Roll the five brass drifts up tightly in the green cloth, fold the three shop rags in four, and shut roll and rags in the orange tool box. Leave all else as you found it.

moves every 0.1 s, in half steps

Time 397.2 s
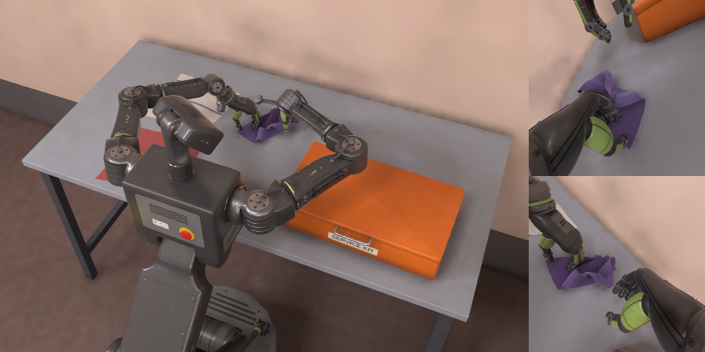C547 R514860639497600501519500598036t514521624i521572625m504572625r487573622l472575609e557810553 L475885663502600497401501488032t515477624i521430626m504430625r488429621l472427609e385826629

L497512498
L500508497
L500506497
hold
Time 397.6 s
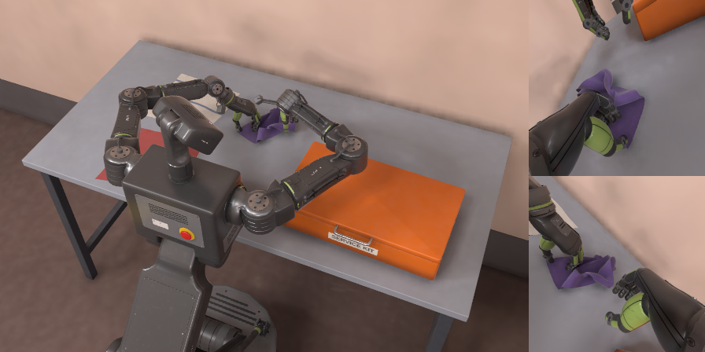C547 R514859638497600501519500598036t514521624i521572625m504572625r487573622l472575609e557810553 L475886663502600497401502488032t515477624i521430626m504430625r488429621l472427609e385827628

hold
L500506497499500502500t500496500i500506500m500504500r500505500l500505500
L501506498
L504506498m500504500l500505500
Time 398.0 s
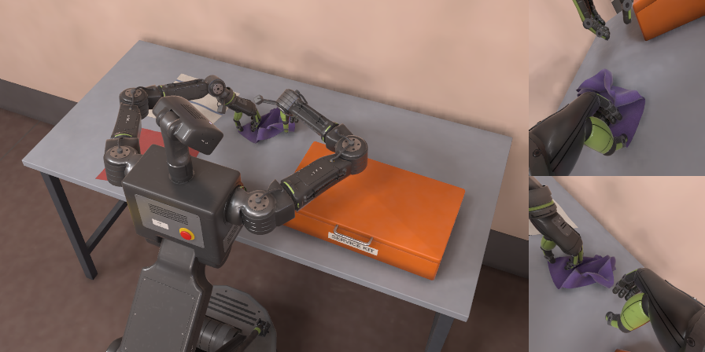C547 R514860638497600501519500598036t514521624i521572625m504572625r487573622l472575609e557810553 L476886663501600497401501488025t515475624i521434626m504434625r488433621l472431609e386827628

Lt500497500i500506499m500504500r500505500l500505500
L502506497t500497501i500506500m500504501l500505500
L502506497t500497500m500504500r500505500l500505500
L504506498t500496500i500504500m500504500r500505500l500505500
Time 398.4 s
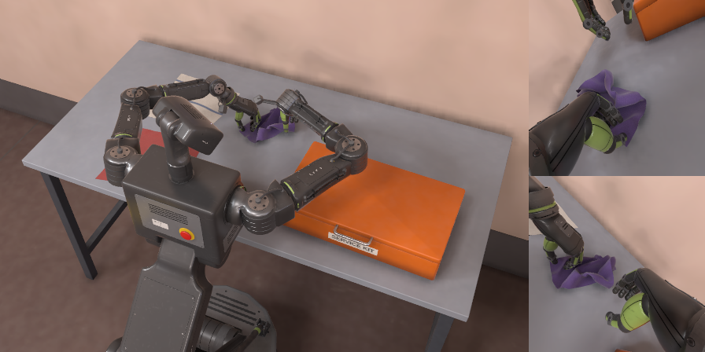C547 R514860638497600501519500598036t514521624i521572625m504572625r487573622l472575609e557810553 L477886663501600497401501488018t515472624i521440626m504439625r488438621l472437609e387827629

L504506498t500494500i500506500m500505500r500505500l500505500
L504506498r500505500l500505500
L502506497t500495500i500505500m500504500r500505500l500505500
L502506497t500494500i500506500m500505501r500505500l501505500
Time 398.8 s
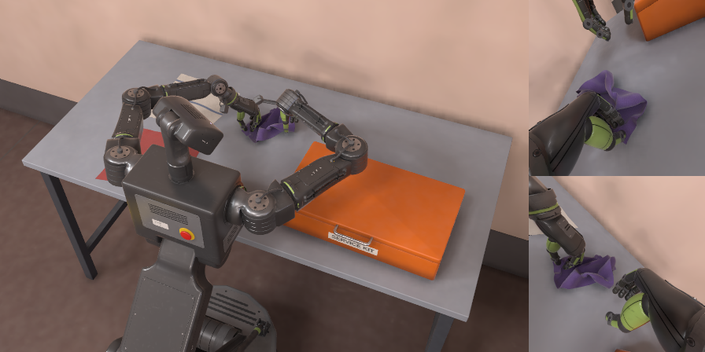C547 R514860638497600501519500598036t514521624i521572625m504572625r487573622l472575609e557810553 L478886663501600497401501488007t514467625i521446626m504444625r488444622l472444609e388827629

L502506497t501494500i500506499m500504500r500505500l501505500
Lt501494500i500506499m500505500r500505500l500505500
L500506497t501494500m500505500r500505500l500505500
Lt501498499r500505500
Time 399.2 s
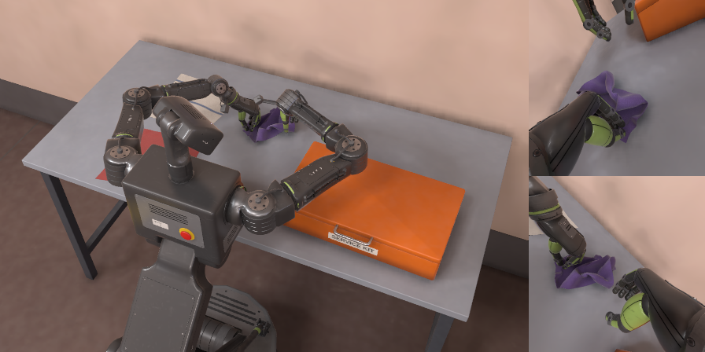C547 R514860638497600501519500598036t514521624i521572625m504572625r487573622l472575609e557810553 L478886664501600497401501488000t515464626i521450625m504449626r487451622l472450609e389827629

Lt500495499i500502500m500501500
Lt501485495i499507497m500503498
Lt503475491i498511495m501505497
Lt504469487i498514494m501508496
hold
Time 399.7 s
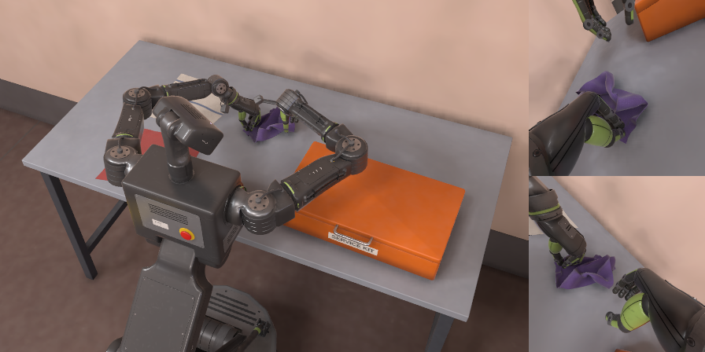C547 R514860638497600501519500598036t514521624i521572625m504572625r487573622l472575609e557810553 L478886664501600497401501488000t514464625i521452625m504449626r487453622l472451609e389827629

Lt504469487
hold
L498506496
L498502496
L498494496
L498484496
L500476497
